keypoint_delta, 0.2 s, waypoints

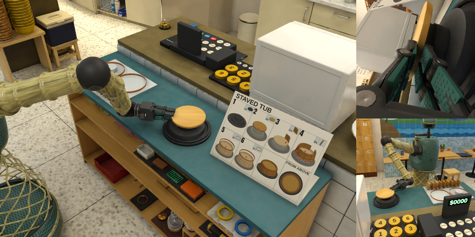R -35 970 1249, 98 0 -20, 0 100 1, 10. Camera 1052, 0 62 78, 100 0 0

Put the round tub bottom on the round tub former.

R500502500499509500499489500
